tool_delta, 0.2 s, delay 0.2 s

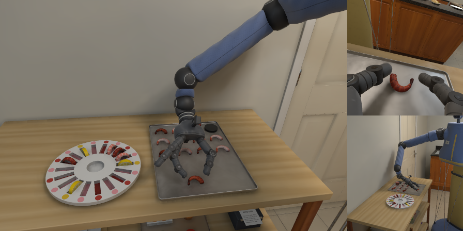R 89 512 559, 13 43 -89, -96 -16 -22, 94, tips 0 -35 175, 15 126 155, -15 37 178. Base. Camera 567, 2 49 87, 100 -3 0

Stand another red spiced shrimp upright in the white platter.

R493498505498501501499t500500500i500500500m500500500 B500500500
